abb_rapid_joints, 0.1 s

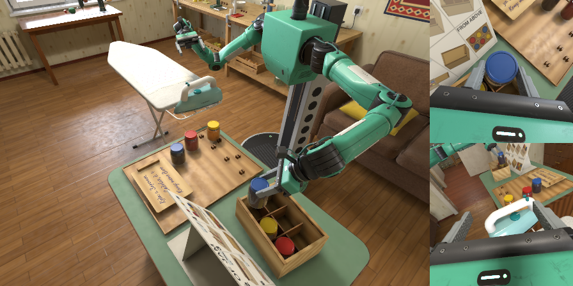R joints 40 29 -7 108 -75 87 -30, 558 -157 325, 4 96 -28, 99 -7 -10, 110. L joints 81 82 -78 68 -57 68 -60, 609 666 209, 52 -42 -75, -63 -77 0, 55. Torso joints 585. Base. Camera 916 1042 803, -28 -69 -67, -93 38 -1
T_ROB_R: MoveAbsJ [40.1,29.4,-7.4,107.7,-75.1,86.6,-29.9], vmax, fine, tool0;
T_ROB_R: g_MoveTo 110.0;
T_ROB_L: MoveAbsJ [80.5,82.1,-78.1,68.3,-57.1,67.8,-60.0], vmax, fine, tool0;
T_ROB_L: g_MoveTo 55.2;
Set_torso [584.6];
Set_base [0.0,0.0,0.0];

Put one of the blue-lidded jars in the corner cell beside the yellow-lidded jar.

T_ROB_L: MoveAbsJ [80.0,82.1,-78.2,68.4,-56.7,67.1,-60.3], vmax, fine, tool0;
T_ROB_L: g_MoveTo 44.0;
Set_base [0.0,0.1,0.0];
